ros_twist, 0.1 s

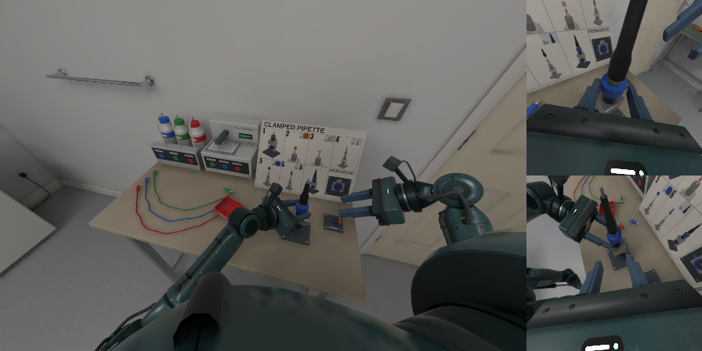R 340 -307 219, 48 59 -65, 78 -63 0, 42. L 408 -219 146, 26 -88 -39, -96 -28 -2, 47. Base. Camera 111 -20 599, 71 -18 -68, -25 -97 0

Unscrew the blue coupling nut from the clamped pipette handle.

right_twist: {linear: {x: 0.000, y: 0.000, z: 0.000}, angular: {x: 0.00, y: 0.00, z: 0.00}}
right_gripper: {position: 0.042}
left_twist: {linear: {x: 0.055, y: -0.044, z: -0.002}, angular: {x: 0.00, y: 0.00, z: 0.00}}
left_gripper: {position: 0.046}
cmd_vel: {linear: {x: 0.000, y: 0.000}, angular: {z: 0.00}}
